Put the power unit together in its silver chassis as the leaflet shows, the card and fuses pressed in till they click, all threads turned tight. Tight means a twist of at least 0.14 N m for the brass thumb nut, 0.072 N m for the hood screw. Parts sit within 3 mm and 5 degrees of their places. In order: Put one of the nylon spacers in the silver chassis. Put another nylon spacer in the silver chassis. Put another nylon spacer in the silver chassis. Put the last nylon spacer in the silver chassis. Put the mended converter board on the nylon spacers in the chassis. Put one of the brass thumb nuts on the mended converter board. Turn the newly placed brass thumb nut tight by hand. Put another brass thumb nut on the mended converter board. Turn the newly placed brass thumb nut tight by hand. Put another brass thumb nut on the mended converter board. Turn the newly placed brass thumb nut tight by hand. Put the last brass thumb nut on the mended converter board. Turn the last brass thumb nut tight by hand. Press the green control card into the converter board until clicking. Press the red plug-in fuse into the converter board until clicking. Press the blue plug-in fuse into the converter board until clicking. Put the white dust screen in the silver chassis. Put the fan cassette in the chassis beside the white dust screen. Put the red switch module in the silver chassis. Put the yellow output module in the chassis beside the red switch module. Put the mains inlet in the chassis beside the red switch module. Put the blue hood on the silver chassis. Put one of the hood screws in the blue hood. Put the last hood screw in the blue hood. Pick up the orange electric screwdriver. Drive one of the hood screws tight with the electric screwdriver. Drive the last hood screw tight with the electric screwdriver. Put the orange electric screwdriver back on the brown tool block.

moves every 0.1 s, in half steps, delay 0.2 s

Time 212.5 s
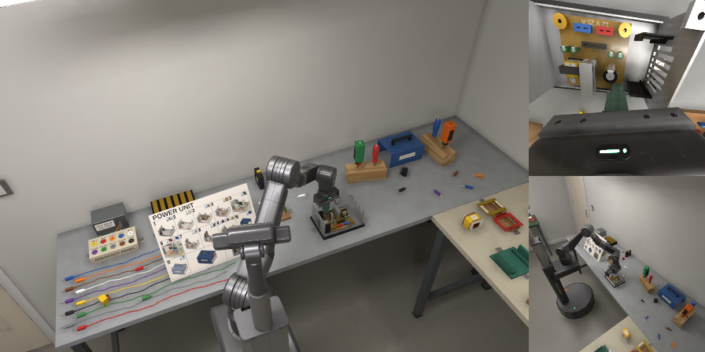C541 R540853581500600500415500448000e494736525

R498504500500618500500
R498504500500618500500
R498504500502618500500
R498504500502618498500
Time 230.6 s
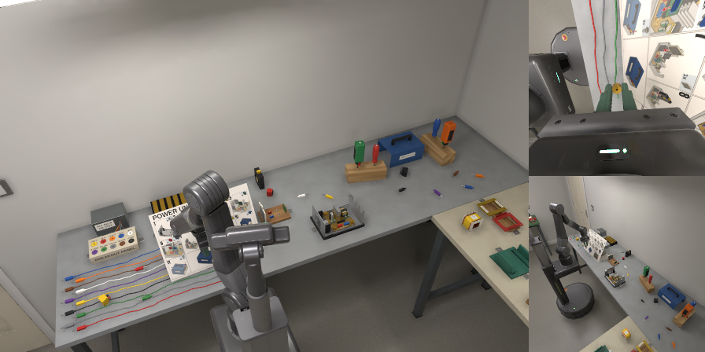C541 R413829513500600500462500592017e441697464

B500477500
B500470500
B500463500
B500458500
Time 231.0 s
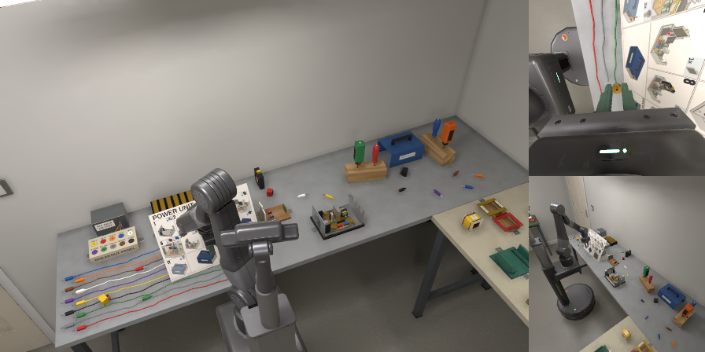C541 R418829515500600500462500592017e446697466

B500453500
B501448500
B501443501
B500438501
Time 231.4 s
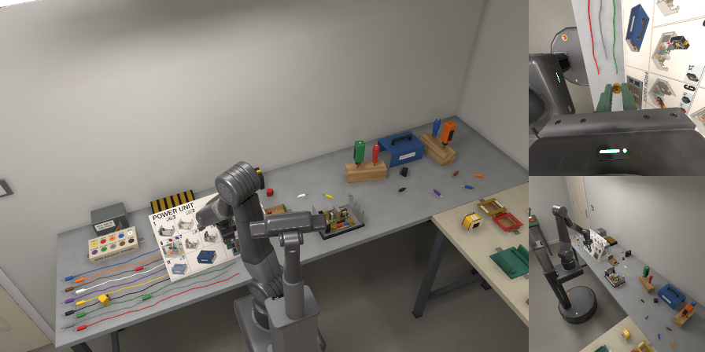C541 R437829522500600500462500592017e463697472

B500435500
B500432500
B500430500
B500428500
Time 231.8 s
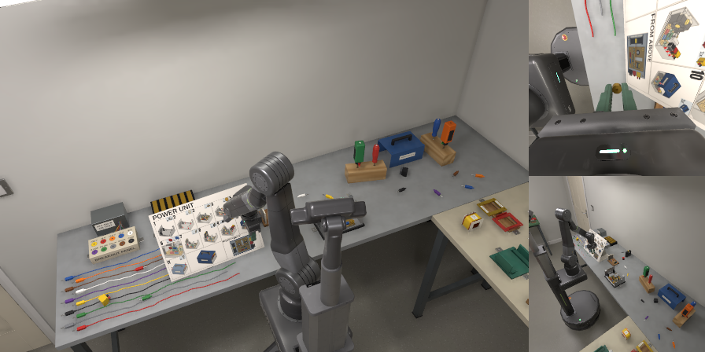C541 R463829531500600500462500592017e487697481

B501426500
B501426500
B501426500
B500427500
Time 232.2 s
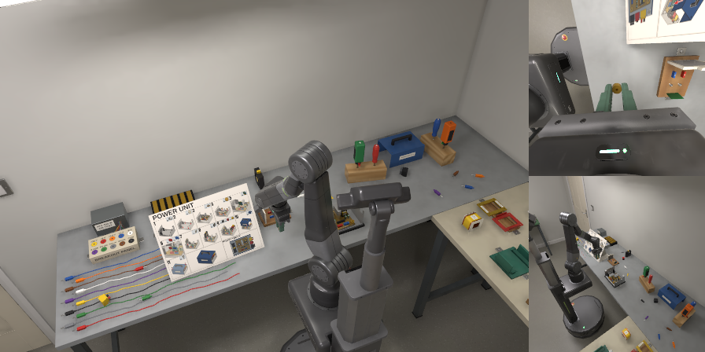C541 R492829542500600500462500592017e516697492

B500428501
B500430501
B500432500
B500435500
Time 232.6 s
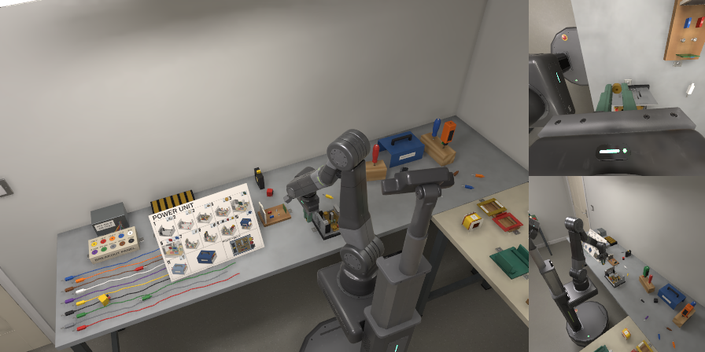C541 R521829553500600500462500592017e545697502

B501439500
B501444500
B500449500
B500454500
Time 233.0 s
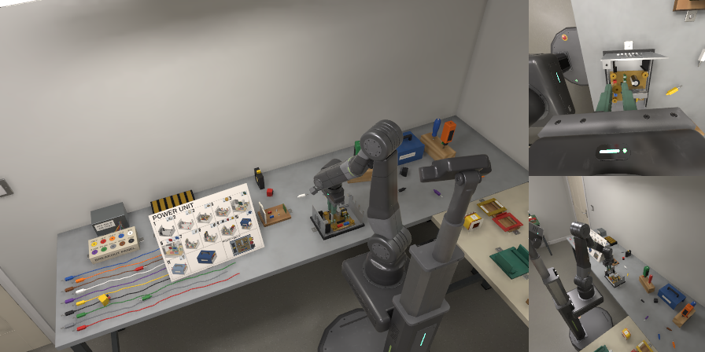C541 R547829562500600500462500592017e572697512

B500459500
B500465500
B500472500
B500478500
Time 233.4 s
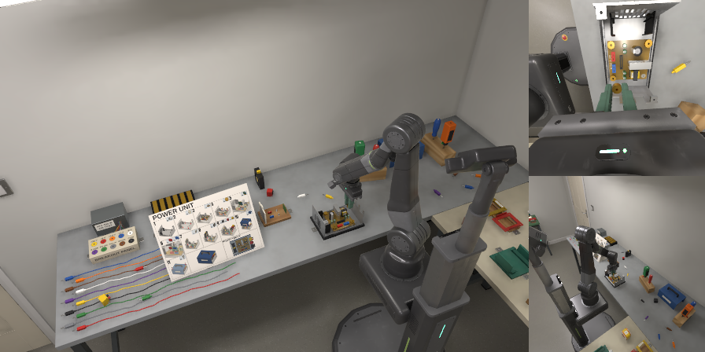C541 R563829568500600500462500592017e590697519

B500485500
B500492500
hold
hold
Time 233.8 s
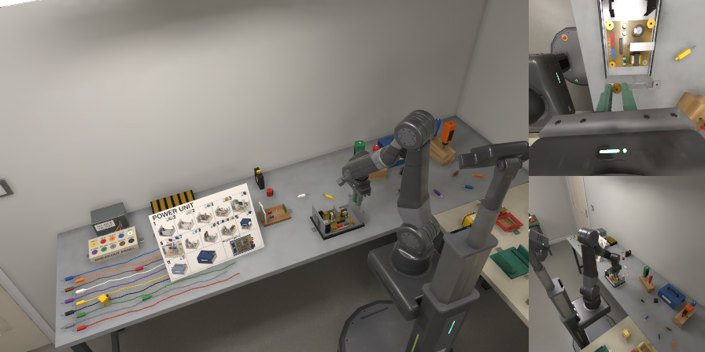C541 R573829572500600500462500592017e600697522

hold
hold
hold
R502490500
R500478500500494500500
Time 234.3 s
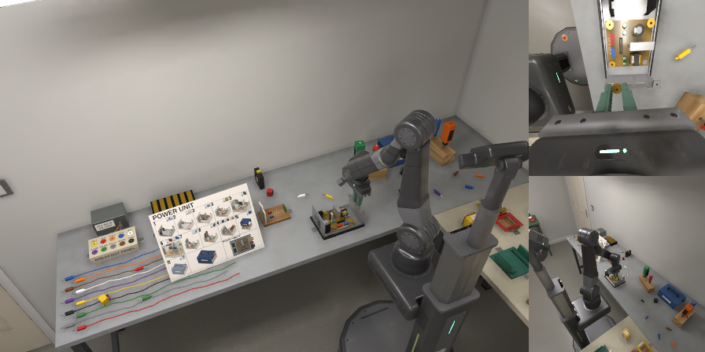C541 R573829571500600500462500592017e600697522

R498472502500478500500
R496472506500458500500
R493482511500432500500
R493494513500412500500
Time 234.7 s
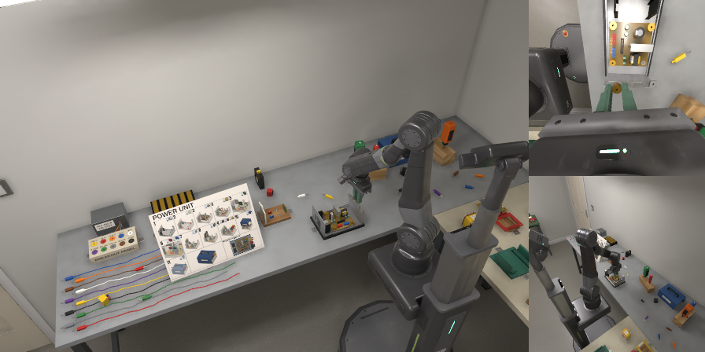C541 R572825572500600500452500587017e603696520

R491502513500402500500
R491502513500400500500
R491502513500400500500
R493502515500400500500
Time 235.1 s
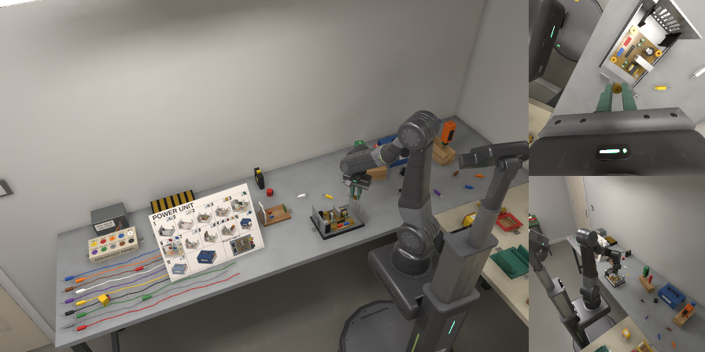C541 R570823575500600500409500541017e603696521

R491502515500400500500
R491502513500400500500
R491502513500400500500
R491500513500400500500
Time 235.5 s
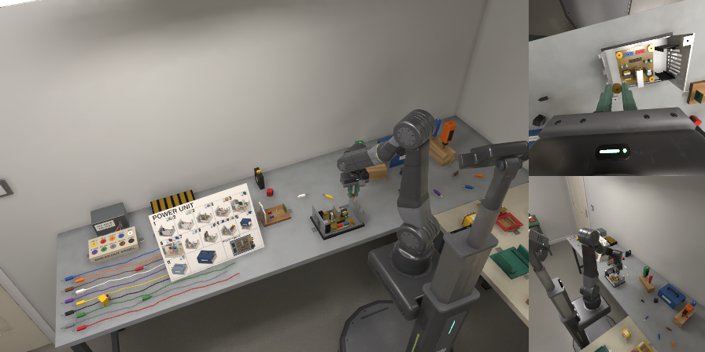C541 R568824578500600500405500469017e600697523

R491500513500400500500
R493502513500398500500
R493502515500398500500
R491502515500400500500
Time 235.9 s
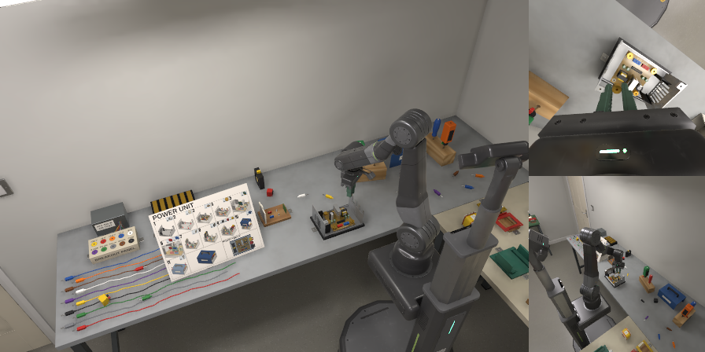C541 R566824581500600500451500413017e598698526

R491502513500400500500
R491502513500400500500
R491500513500400500500
R491500513500400500500
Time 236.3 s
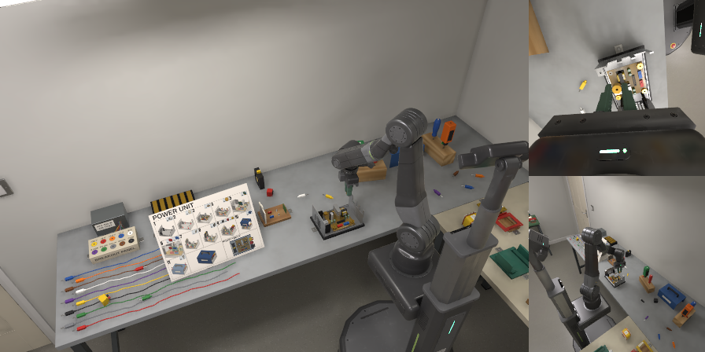C541 R564825584501600500523500403017e595699528

R493500513500400502500
R493504513500404502500
R493514511500418500500
R495526508502436500500
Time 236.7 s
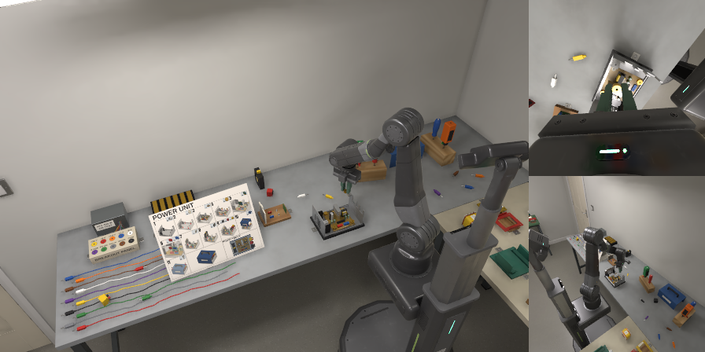C541 R562825587500600500582500443017e594700531

R498544504502462500500
R500562502500484500500
R500574500
R500574500
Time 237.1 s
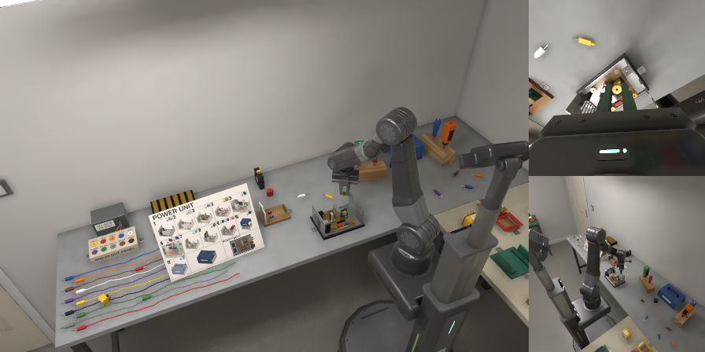C541 R561833589500600500598500479017e589702535

R502564498
R502552498
R502538498
R502522498
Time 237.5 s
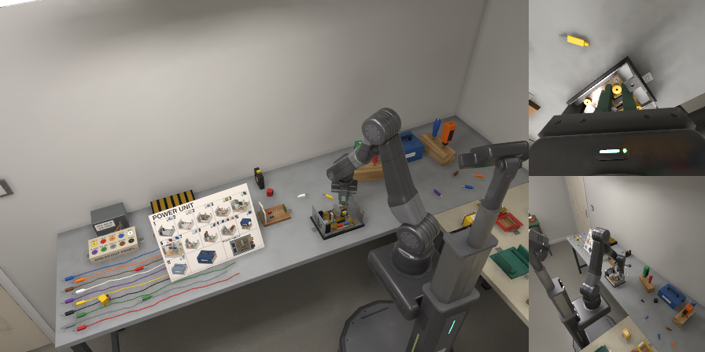C541 R561848589501600500598499480017e580708545

hold
hold
hold
hold
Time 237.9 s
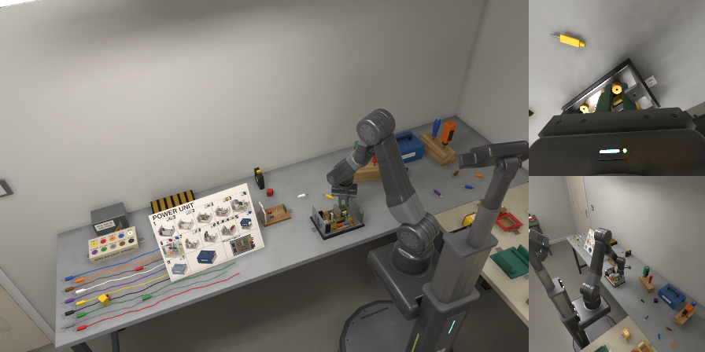C541 R561852589500600500598500480017e577711549

R500500500
hold
hold
R502498498
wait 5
R500500498
R500502498
hold
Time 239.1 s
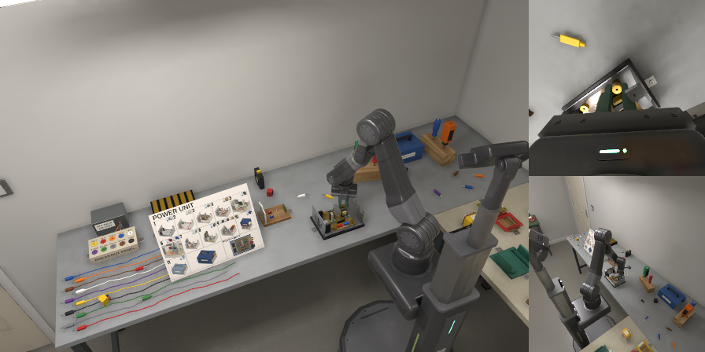C541 R561852589500600500598500480017e577711549

R502502500
R502504500
R500504500
R500504498
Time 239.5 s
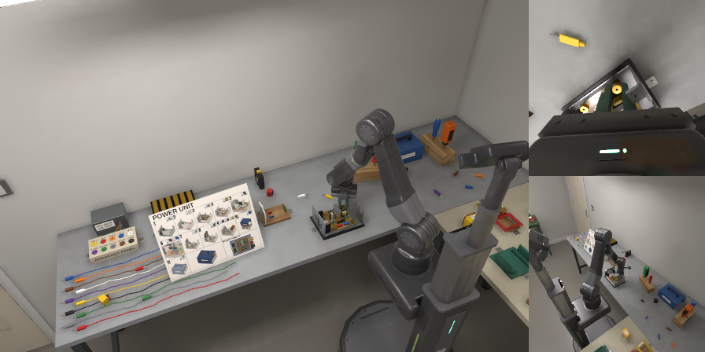C541 R561853589500600500598500480017e576712549

hold
hold
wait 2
R502502498500508500500
R502502498500516500500
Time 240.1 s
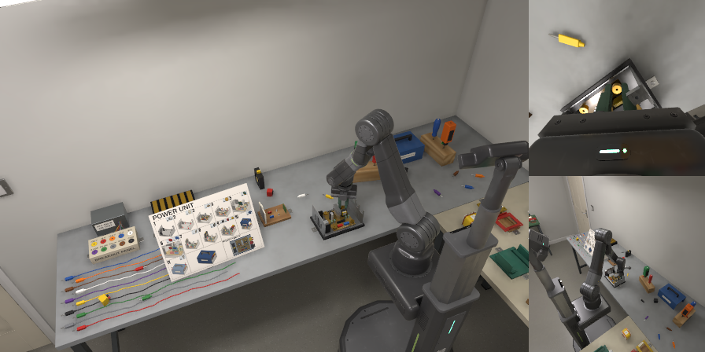C541 R561853589500600500598500480017e575712550

R502502498500514500500
hold
hold
R502502498500500500510
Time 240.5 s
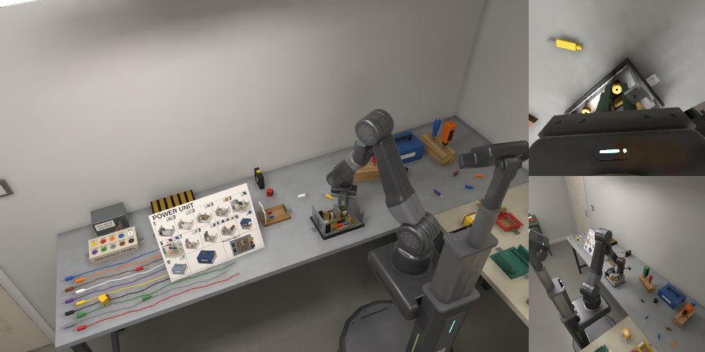C541 R561853589501600500596500472017e575712550

R502502498500500500505
hold
hold
hold
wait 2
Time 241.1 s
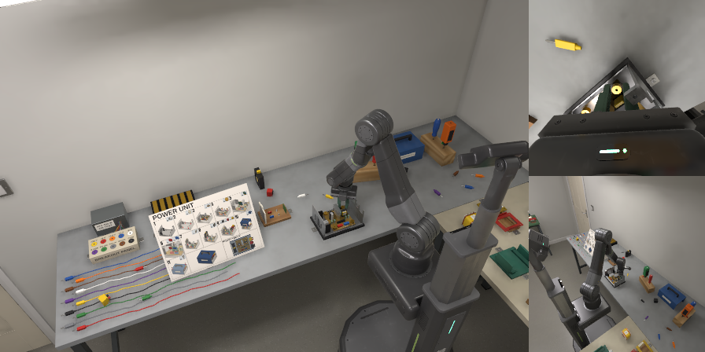C541 R561854589501600500596499472022e575712550

hold
R500490500
R500482498
R500486498
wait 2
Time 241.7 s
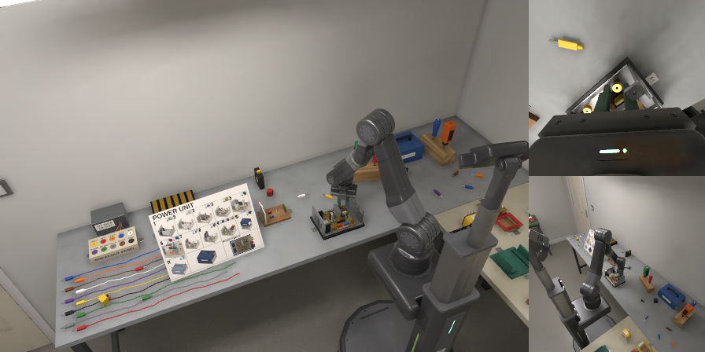C541 R561852589500600500596500472022e576711549

R502498500500500502478
R502498498
R502500498
R500504498500502500500
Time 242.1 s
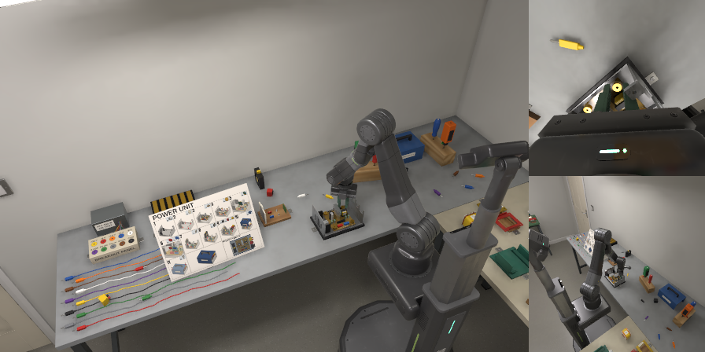C541 R561852589500600500596500472022e577711548

R500506500500510500500
R502506500500526500500
R502506498500562500500
R502506498500600500500
